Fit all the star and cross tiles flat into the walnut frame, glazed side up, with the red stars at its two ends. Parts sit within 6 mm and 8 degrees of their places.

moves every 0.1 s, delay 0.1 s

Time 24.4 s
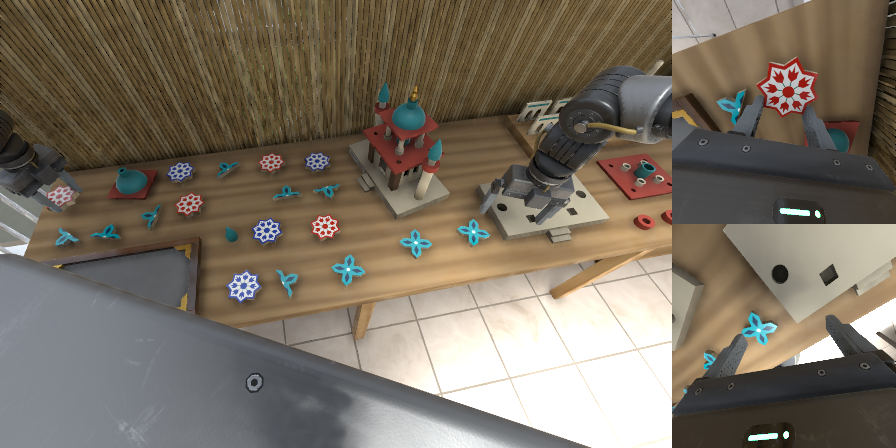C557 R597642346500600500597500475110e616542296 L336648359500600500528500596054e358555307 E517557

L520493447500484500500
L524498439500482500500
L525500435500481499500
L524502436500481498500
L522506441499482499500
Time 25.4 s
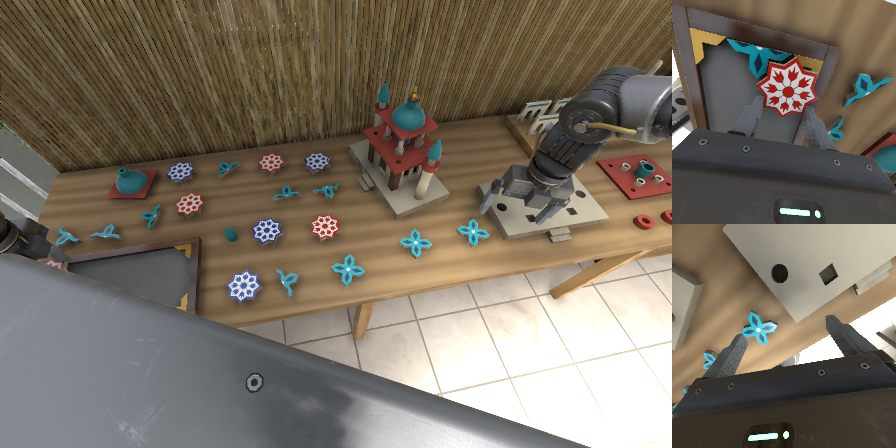C557 R597642346500600500597500475110e616542296 L353651314500600500481500598054e344546265 E517557

hold
hold
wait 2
L500501500500501500500
L501502500
L501504500
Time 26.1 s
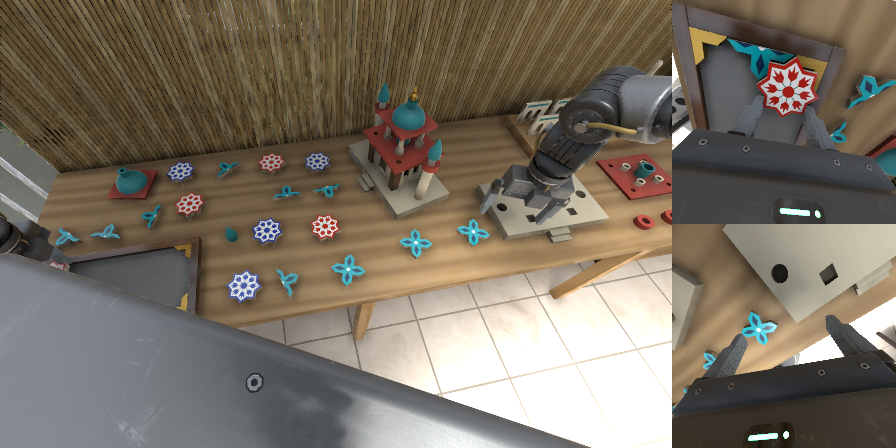C557 R597642346500600500597500475110e616542296 L353652314500600500482500598054e344546265 E517557

L500505500
L500505500
L500505500
L500505500e499505500
L500504500e500504500
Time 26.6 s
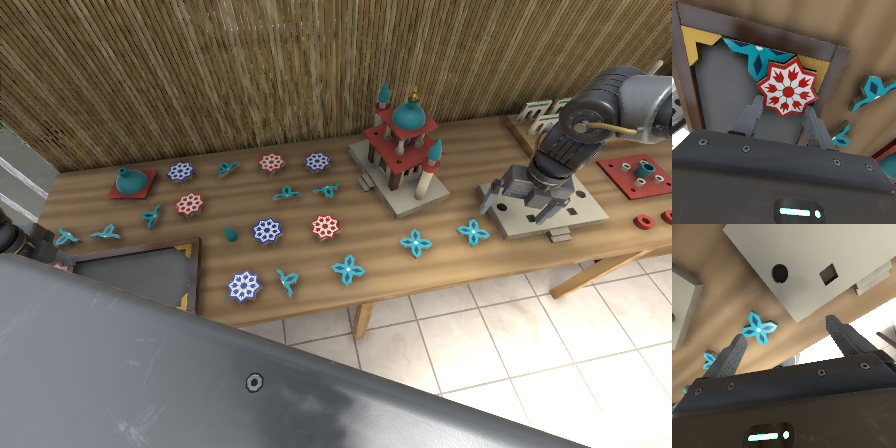C557 R597642346500600500597500475110e616542295 L353655314500600500482500598054e344547267 E517557

L500503500
L500503499500500500510
L500502500500500500509
hold
hold
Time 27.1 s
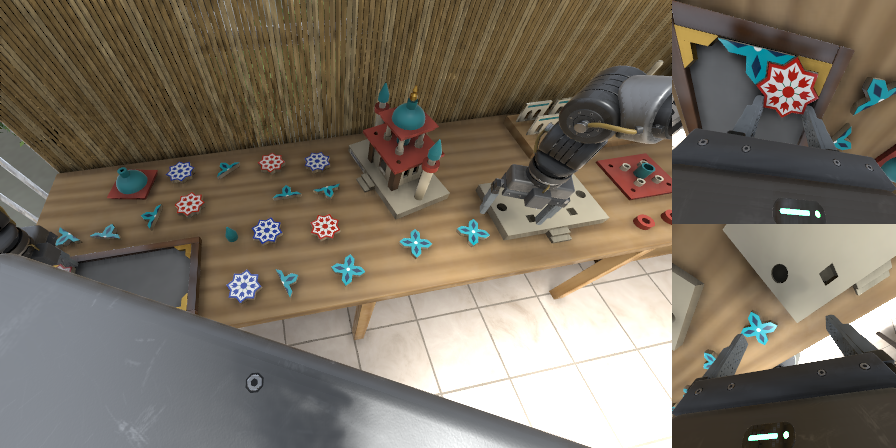C557 R597642346500600500597500475110e616542296 L353656314500600500482500598062e344548267 E517557

L500500501
hold
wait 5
L500499501
L500493501
L499486501500501500461
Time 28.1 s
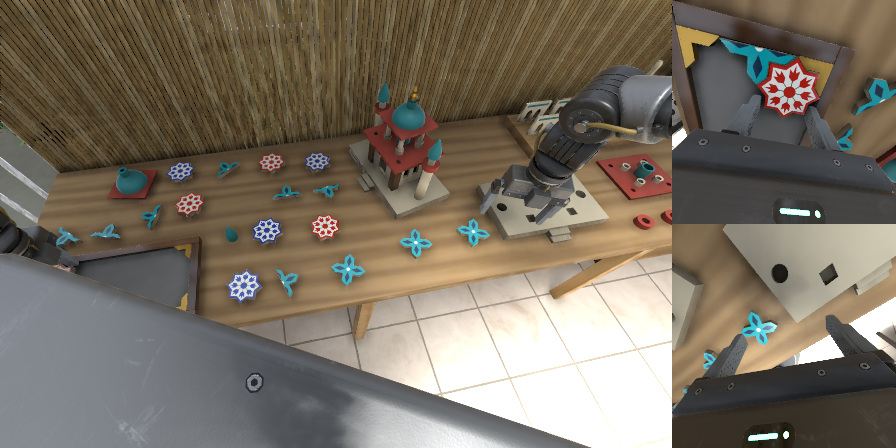C557 R597642346500600500597500475110e616542295 L353655314500600500482500598063e344548267 E517557

L498482504500504500500
L497483509500508500500
L493489520500515500500
L489496529500523500500
L486500535500528500500
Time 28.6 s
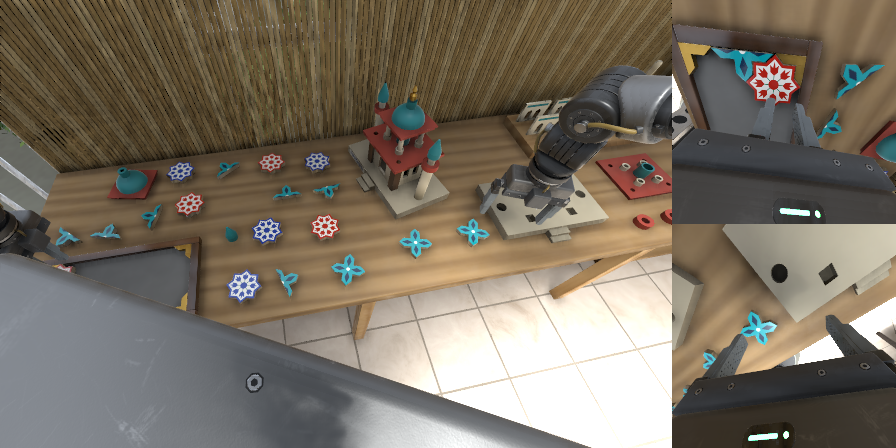C557 R597642346500600500597500475110e616542296 L350649321500600500503500600024e344547270 E517557

L485502538500529500500
L486506536500527500500
L488511531500524501500
L491513522500518501500
L494513514500512500500
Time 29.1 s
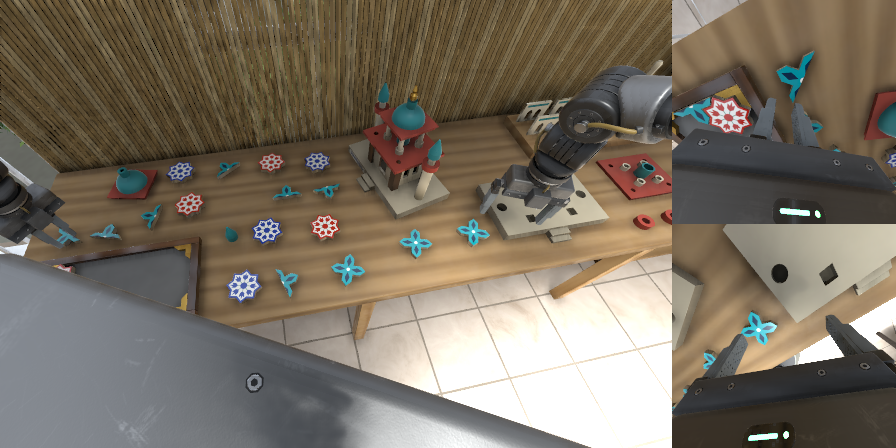C557 R597642346500600500597500475110e616542295 L343653338500600499546501589024e348551286 E517557

L497509506
L500505502
L500501499501500501500
hold
hold
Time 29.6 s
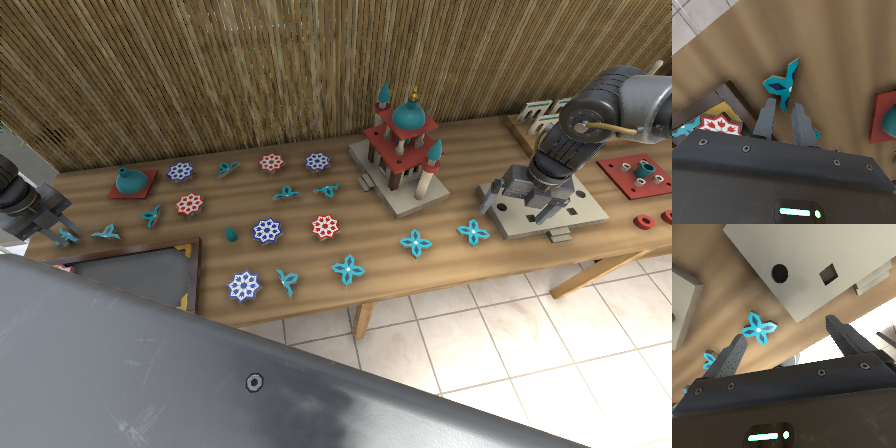C557 R597642346500600500597500475110e616542296 L343655339500600500550500586024e349552288 E517557

hold
L500502500500499500500
L500504500
L501507499500499500500
L500508499500499500476
L500506500
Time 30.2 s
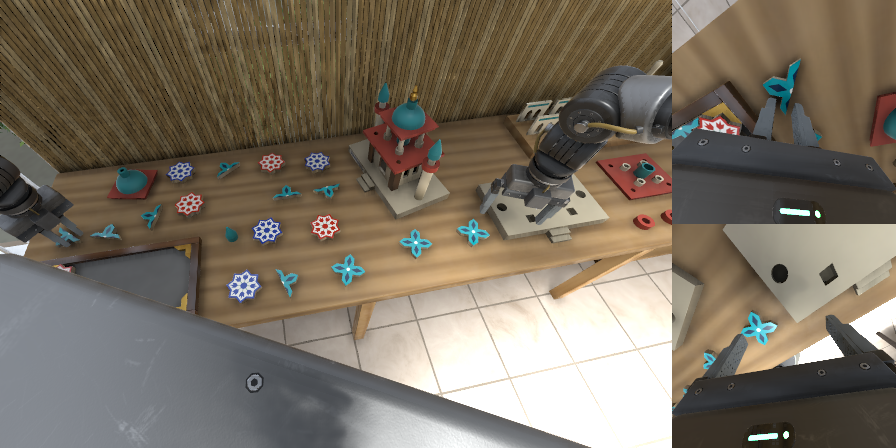C557 R597642346500600500597500475110e616542296 L343657339500600500549500587024e350553289 E517557

hold
hold
L500499500
L500494500
L501486499
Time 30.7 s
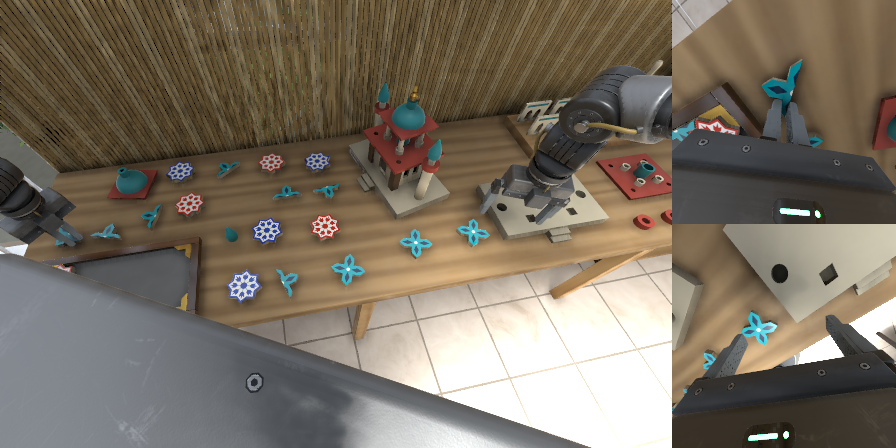C557 R597642346500600500597500475110e616542296 L343658339500600500549500587009e350553289 E517557

L503479497500497500500
L507476494500492500500
L515478488500484500500
L521482482500477500500
L525490479500473499500e494496480
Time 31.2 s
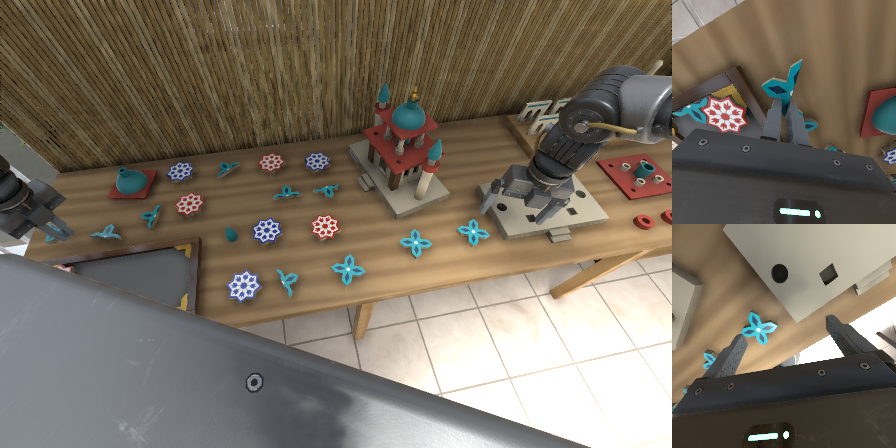C557 R597642346500600500597500475110e616542295 L347648336500600500534500594009e347549281 E517557

L526497478499472499500e496500484
L526503480500473499500
L522507482500475500500
L516510486500482500500
L510511491500489500500
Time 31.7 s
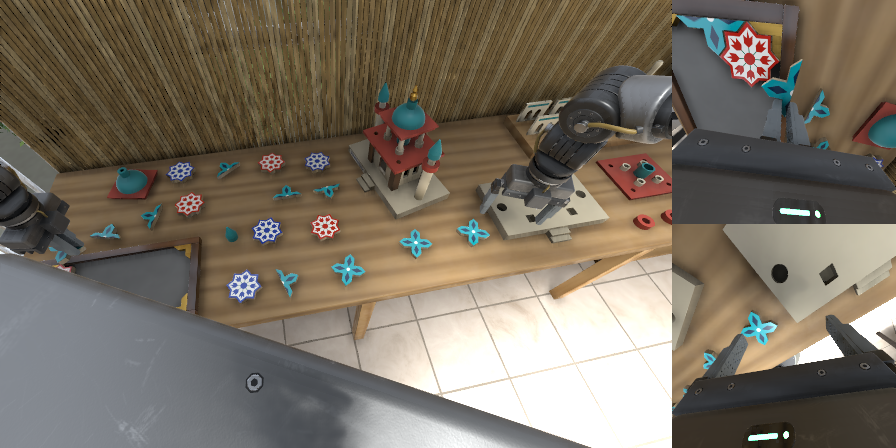C557 R597642346500600500597500475110e616542296 L359648326500600500489500599009e345549275 E517557

L505509496500495499500
L501506499
hold
L500500500
hold
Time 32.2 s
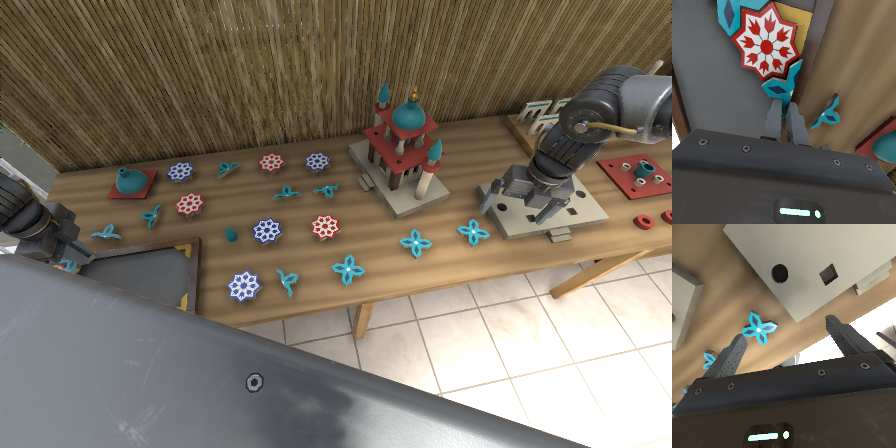C557 R597642346500600500597500475110e616542296 L361652324501600500482500598009e345549275 E517557

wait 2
L500500500500499501500
L500501500
L500503500500499500500
L500505500
L500505500
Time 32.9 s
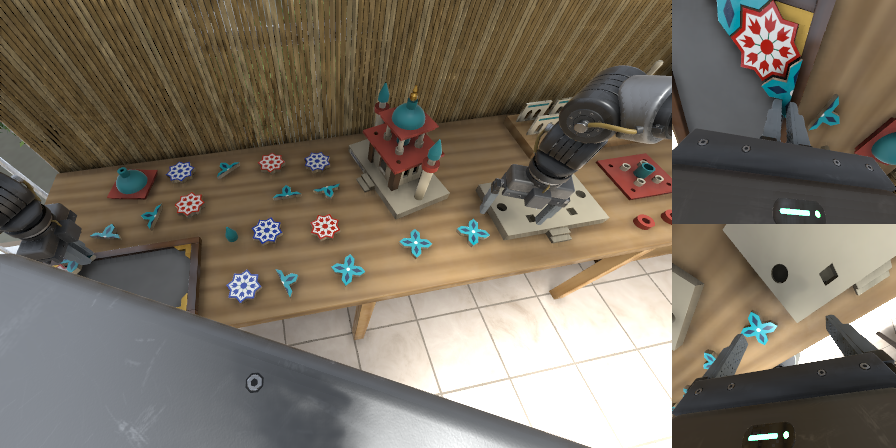C557 R597642346500600500597500475110e616542296 L361653324500600500481500598009e346549276 E517557

L500505499
L500505499
L500505500
L500504500
L500503500
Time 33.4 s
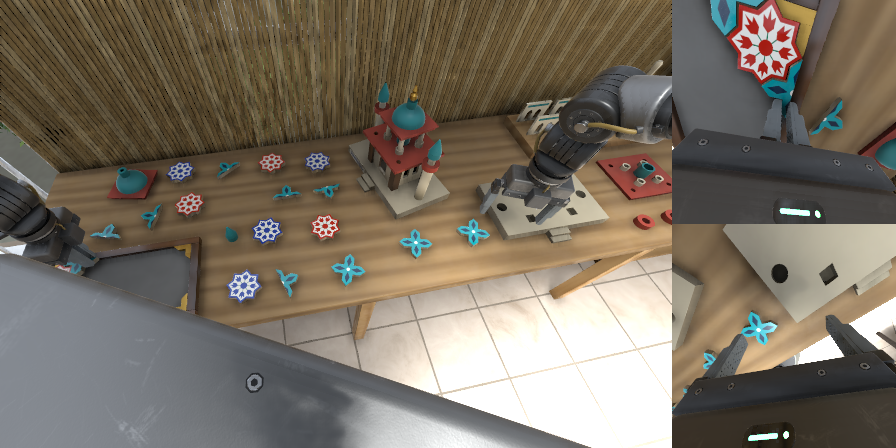C557 R597642346500600500597500475110e616542296 L361656324500600500481500598009e346549277 E517557

L500502500500499500510
L500501500500500500509
L500500500500500500500
hold
hold
hold
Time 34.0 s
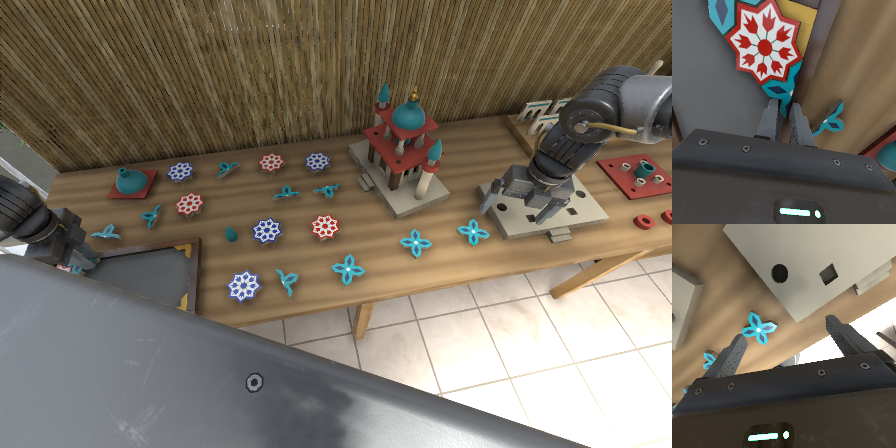C557 R597642346500600500597500475110e616542296 L361656324500600500480500598018e346550278 E517557

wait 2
L500493499
L501486500500500500540
L507482505500500500540
L515484511500501500540
L528490522500502500531
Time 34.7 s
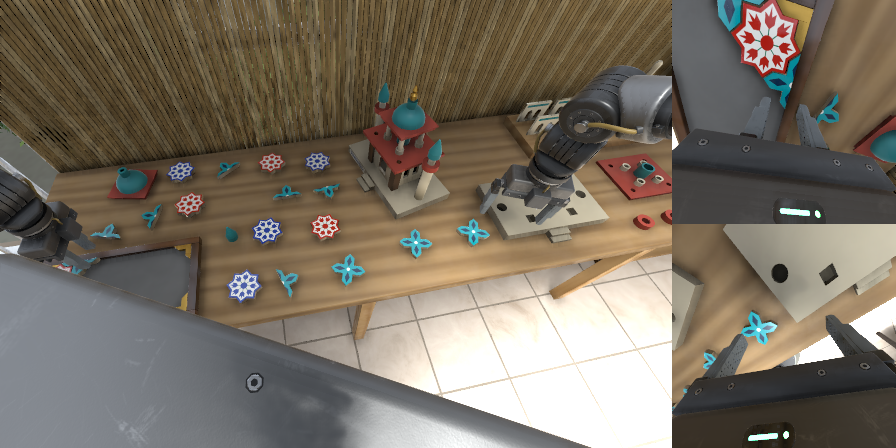C557 R597642346500600500597500475110e616542296 L364650326500600500481500598053e346549277 E517557

L539496532
L548500539499502500500
L550501540499502500500
L552500541500503500500
L551499540e529507552
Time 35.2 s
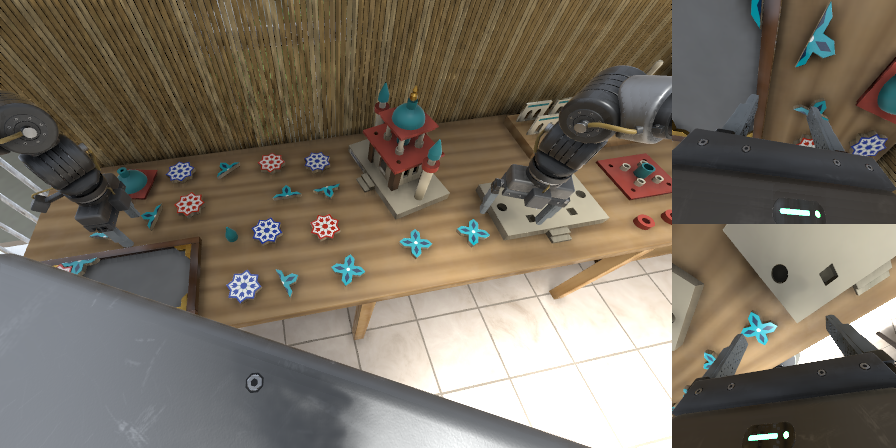C557 R597642346500600500597500475110e616542295 L387649345500600499484501599069e355554301 E517557

L551499540500502500500e534505552
L551499541500503500500e537504549
L552500541500503500500e541506547
L552500541e545505545
L552500541501502500500
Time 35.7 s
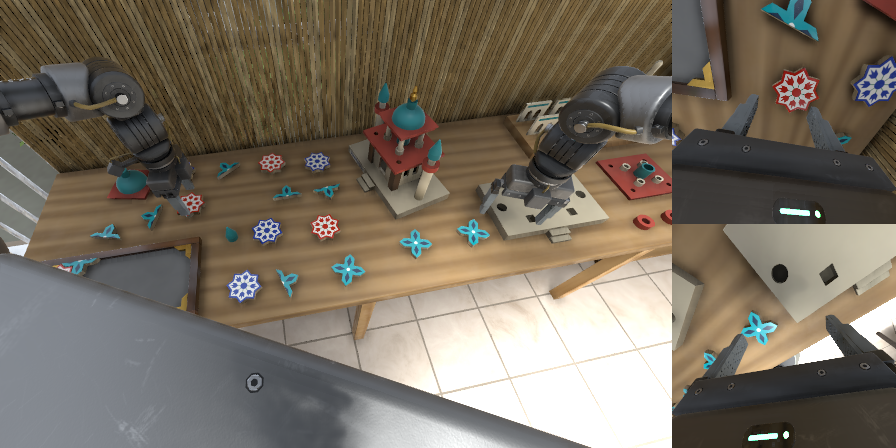C557 R597642346500600500597500475110e616542295 L413649366500600499488501599069e375557326 E517557

L552500542501503500500
L552500541500503500500
L552499540500502500500e561496535
L552499541501502500500e564493530
L550500541501503500500
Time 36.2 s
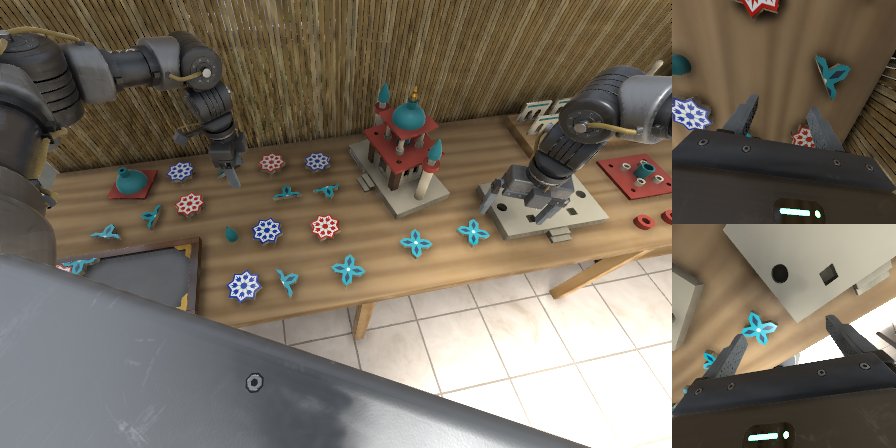C557 R597642346500600500597500475110e616542295 L441649387500600499493501600069e405557344 E517557

L546506537
L541511532501502500500
L529514523
L518514515
L507510507
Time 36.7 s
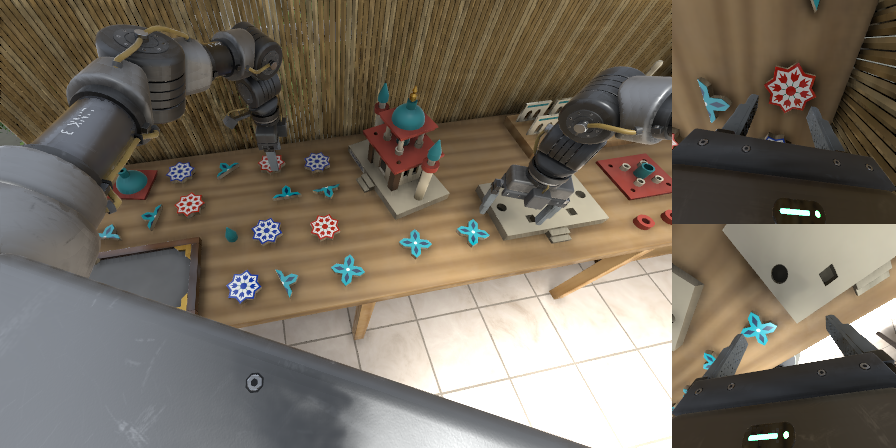C557 R597642346500600500597500475110e616542295 L459654402500600499496501600069e436562350 E517557

L502506502
hold
hold
hold
L500500500
hold
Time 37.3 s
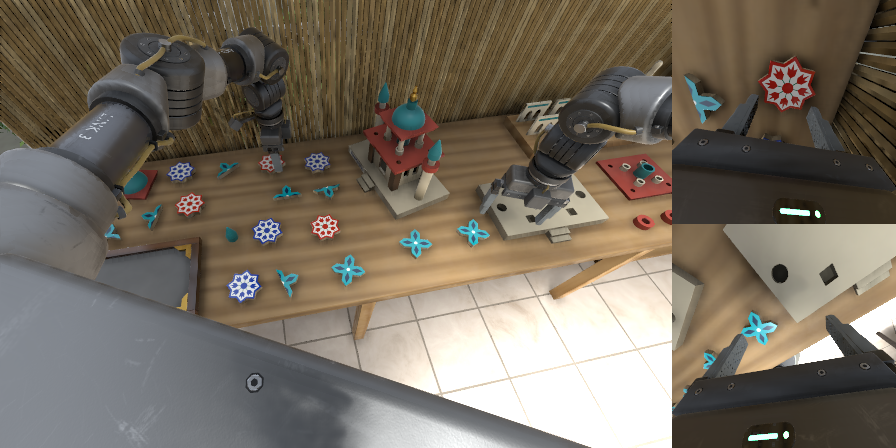C557 R597642346500600500597500475110e616542296 L459656403500600500496500600069e438564350 E517557

L500501499
L499503499500501500500
L499505499
L500508500
L500508500500500500476
hold
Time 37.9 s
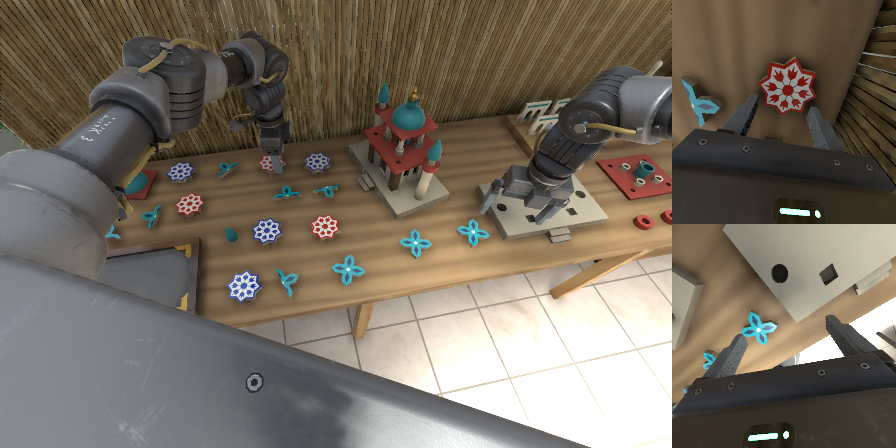C557 R597642346500600500597500475110e616542296 L459658402501600500497500600069e439566349 E517557

hold
hold
hold
hold
L500496500
L500489500
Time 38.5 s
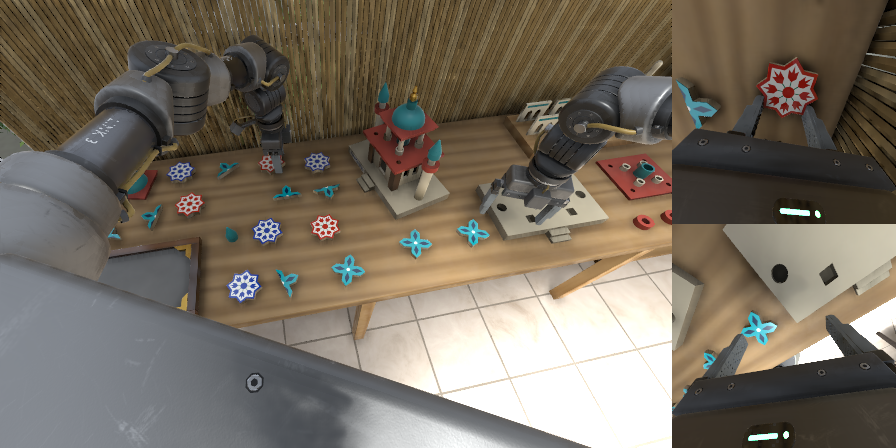C557 R597642346500600500597500475110e616542295 L459659402501600500496500600054e439566349 E517557

L497482497
L492477491
L483476482500499500500
L471479470e439476494
L462485460499498500500e432479487
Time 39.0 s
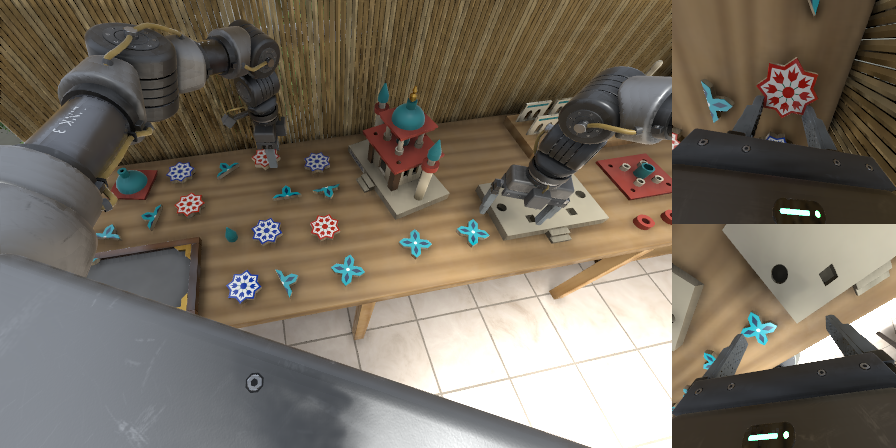C557 R597642346500600500597500475110e616542295 L454649398500600501496499600054e420557349 E517557

L457493453e432487480
L455498451499498500500
L455500452499498500500
L455501452499498500500
L456501452499498500500
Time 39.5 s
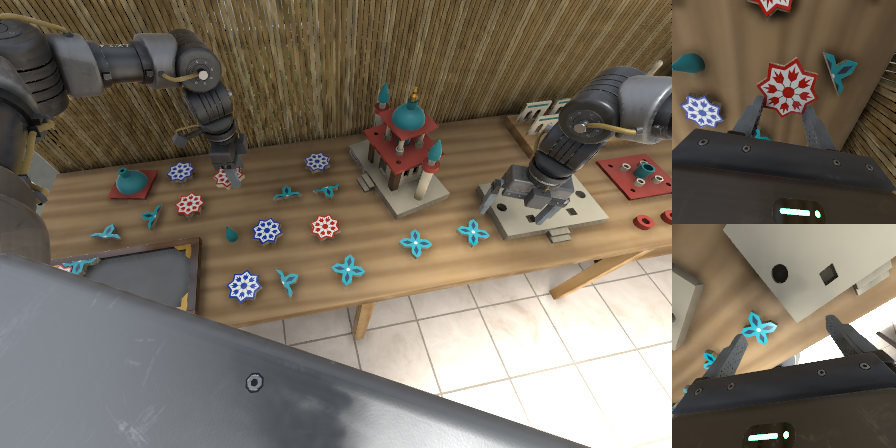C557 R597642346500600500597500475110e616542295 L433646374500600500492500600054e388554336 E517557

L456500453
L456500453499498500500
L456500453
L456500453500498500500
L456499453500498500500
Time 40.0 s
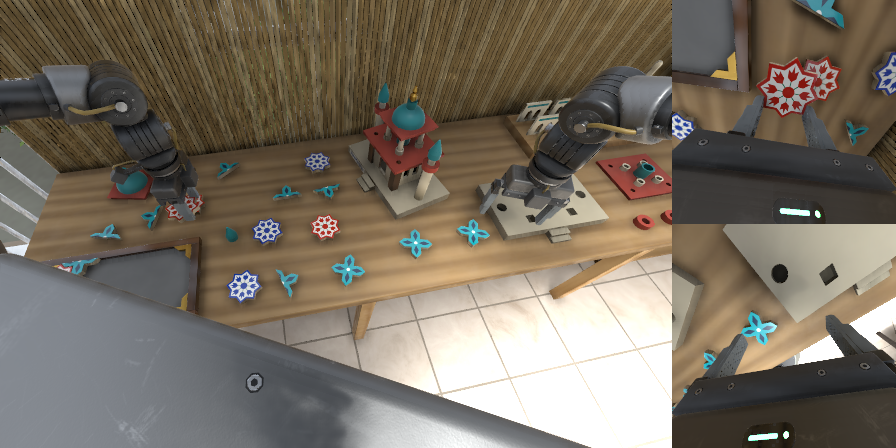C557 R597642346500600500597500475110e616542295 L409647350500600500489500599054e363554314 E517557

L456499453
L457500453499498500500
L457500454
L456500453500498500500
Re500499500 L455499453500498500500e481495434
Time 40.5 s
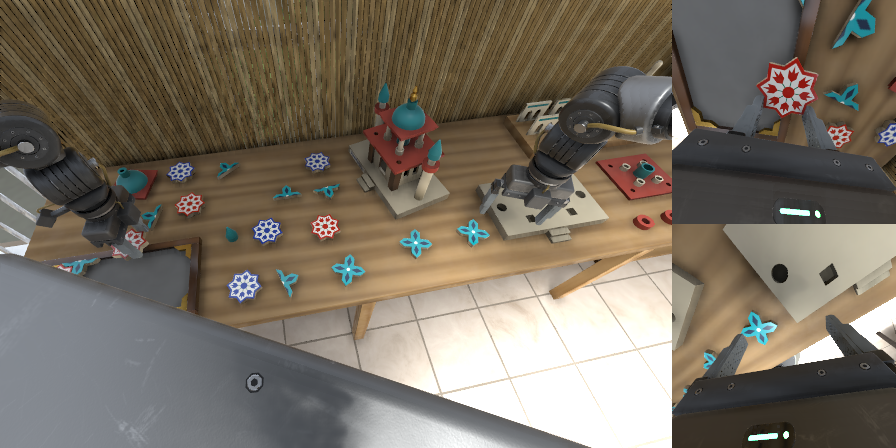C557 R597642346500600500597500475110e616542295 L387647326501600500486500599054e347551283 E517557

L456499454500498500500e488496433
L456500453500498500500e491495434
L458502455500498501500e496493440
L461505459499498501500e499494447
L470508468
